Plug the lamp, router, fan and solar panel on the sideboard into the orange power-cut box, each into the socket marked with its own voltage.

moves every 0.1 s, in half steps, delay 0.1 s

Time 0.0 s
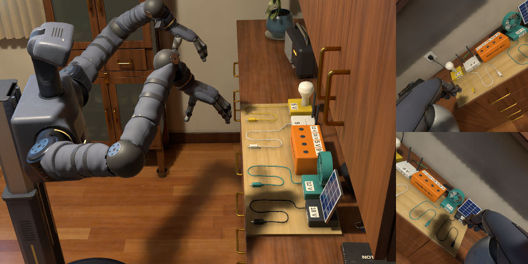C534 R504727601500600500600500504096t515488623i521606624m504606625r487607622l472604602e454710530 L488731706500600500400500496096t515512623i521394624m504394625r487393622l472396602e420724760

hold
Lm500502500
Li498500500m500519499r500511501l500502501
Li496500500m500544485r500542494l502524507
Li495500500m501555462r502563467l506554496
Lm502540457r503550448l507560468
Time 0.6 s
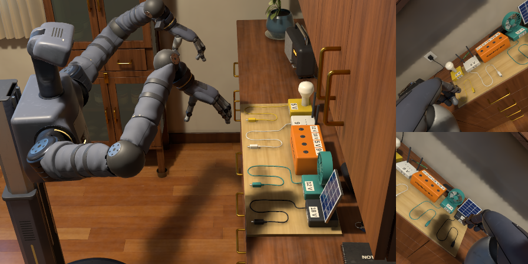C534 R504727601500600500600500504096t515488623i521606624m504606625r487607622l472604602e454710530 L488731706500600500400500496085t515512623i518395624m504429617r487424620l473412608e420724760

Li498500500m502517470l505537455
Ll501510465
Lm500501494l500500486
Lt500499500i500501500m500500495r500499495l500499494
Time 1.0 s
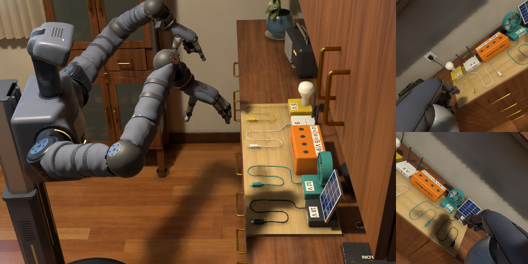C534 R504727601500600500600500504096t515488623i521606624m504606625r487607622l472604602e454710530 L488731706500600500400500496071t515512623i515395624m506457579r490461571l478461564e420724760

R493504483 L498504482498506501500t500491501i500509501
R481512458 L494512456495514504500t500486501i500512501
R468522430 L492518427492522507500t500485501i500515501
R460528412 L492522406490528509500t500487500i500514500
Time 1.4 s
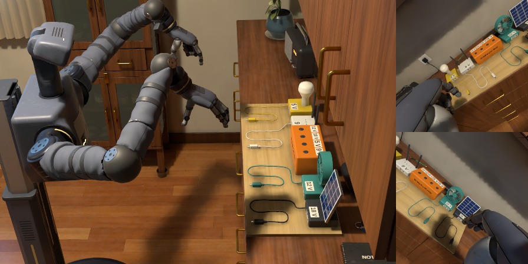C534 R501729596500600500600500504096t515488623i521606624m504606625r487607622l472604602e452711526 L487733700498600497400498503055t515501624i515406625m506457574r490460566l479461560e421724759

R457530404 L491524396488532510500t500487500i500513500
R455530403 L490526394488534510500t500487500i500512500e544500474
R456530405 L489526399487532511500t500493500i500503500e547500469
R454528407 L489526399487532511500t500490499i500510499m500500499r500500499l500500499e550506466
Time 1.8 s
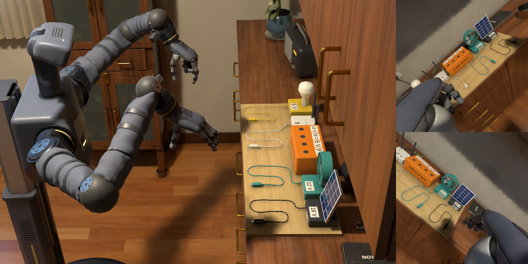C534 R492735576501600500600499504096t515488623i521606624m504606625r487607622l472604602e439720510 L485739678489599491404492526031t515485624i515422625m506457574r490460566l479461560e431724754

R456528405 L491524398487532511500t500499500i500504500m500499500r499500500l501500500e553508460
R455530403 L491524396488532510500t500498500i500504500m500500501r499500500e555512455
R456530405 L491526396488532508500t500493499i500507499m499500500r500500499e555512449
R456530405 L491526396486532509500t501479495i502520495m500500497r500500497l500500498e554516445
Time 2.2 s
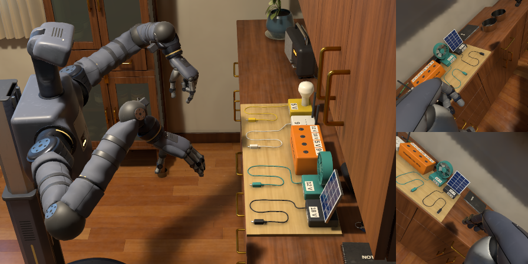C534 R483742555500600500600500504096t515488623i521606624m504606625r487607622l472604602e419729497 L482744656479597486414488549024t515481624i515427625m506456574r490460566l479461560e442725745

R456530405 L491526396487532511500t500496500i500504500m500500499r501500500l500501500e553518442
R456530405 L491526398487532511500t500507502i499492502m500500501r500500501l500500501
R460528412 L491524396486532509500m500500502l500500501
R464524425 L491524396486532509500
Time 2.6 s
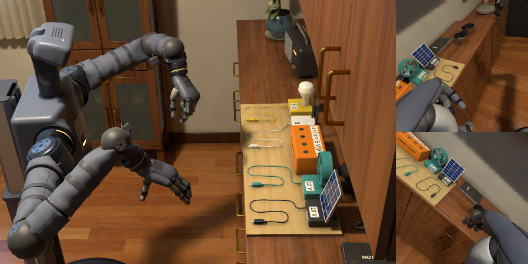C534 R473748535500600500600500504096t515488623i521606624m504606625r487607622l472604602e396739491 L480749633468593484429488569017t515476624i516431625m506457573r490460566l479461560e454729732

R473518441 L491526396488532510500
R481512460 L493528397488532510500
R489506478 L493528397488532508500e534530408
R495502491 L491528396486532509500e527532406
